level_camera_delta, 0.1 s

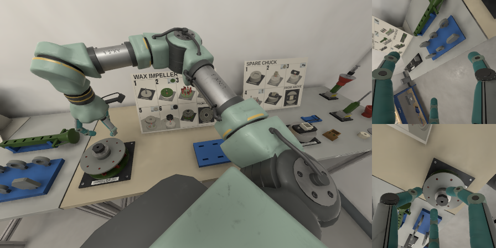R -299 339 305, -14 98 14, 6 15 -99, 56, tips 0 -36 146, 31 18 147, -31 18 147. L -539 249 51, -53 76 38, 85 51 15, 142, tips 0 82 147, 71 -41 147, -71 -41 147. Base. Head -40 46. Camera 518, 0 72 70, 100 0 0

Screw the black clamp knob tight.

R550457555521500523501t500500500i500500500m500501500 L500500500m500500500 B500500500
